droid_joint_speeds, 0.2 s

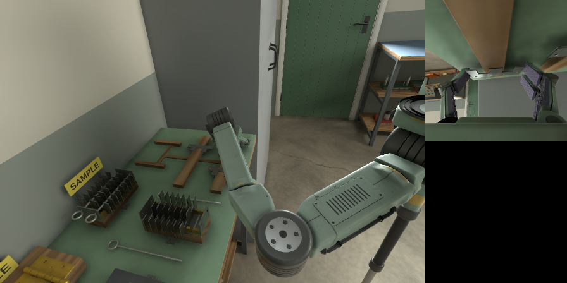R joints -46 78 80 112 79 64 -146, 688 -238 871, 2 -68 -73, 99 -7 9, 99. Torso joints 618. Base. Camera 517 494 1356, 28 -80 -54, -96 -28 -9

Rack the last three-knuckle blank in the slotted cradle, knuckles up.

[0.02, 0.10, -0.10, -0.02, -0.11, 0.10, 0.00, 0.27, 0.000, 0.000, 0.000, 0.00]
